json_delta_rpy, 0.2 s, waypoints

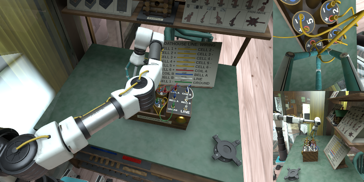R 591 -373 189, -20 19 -96, -55 79 27, 7, tips 0 -9 198, 8 5 200, -10 6 199. Base. Camera -84 -555 992, 60 14 -78, 19 -98 -3

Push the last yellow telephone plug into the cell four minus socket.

{"arm": {"position": {"x": -0.2, "y": -0.6, "z": -5.7}, "rotation": {"roll": -0.1, "pitch": 0.2, "yaw": 0.0}, "grip": 0.00, "thumb": {"thumb_x": 0.0, "thumb_y": 5.7, "thumb_z": -1.8}, "index": {"index_x": -12.4, "index_y": -6.8, "index_z": -4.9}, "middle": {"middle_x": 12.5, "middle_y": -7.5, "middle_z": -4.0}}, "base": {"forward": -0.2, "left": 0.0, "turn_left": 0.0}}
